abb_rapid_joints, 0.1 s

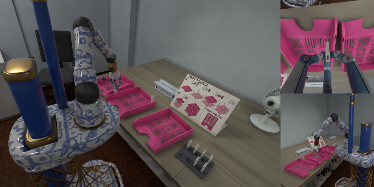R joints -84 40 -32 111 25 28 -31, 338 376 141, 20 3 -98, 34 93 10, 7, tips 0 -11 146, 11 7 146, -8 5 144. Torso joints 574. Base. Camera -28 -650 822, 41 72 -56, 89 -44 10
MoveAbsJ [-83.9,40.0,-32.4,111.2,24.9,28.1,-31.5], vmax, fine, tool0;
g_MoveTo 6.7;
Set_thumb [0.0,-11.4,145.9];
Set_index [11.1,6.6,146.1];
Set_middle [-8.4,5.0,144.3];
Set_torso [573.6];
Set_base [0.0,0.0,0.0];

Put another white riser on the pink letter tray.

MoveAbsJ [-86.5,42.4,-31.9,108.3,25.2,29.0,-27.8], vmax, fine, tool0;
g_MoveTo 0.0;
Set_thumb [0.0,-6.0,143.4];
Set_index [3.6,-1.4,141.5];
Set_middle [-7.4,4.5,144.3];
Set_base [0.1,-0.1,0.0];
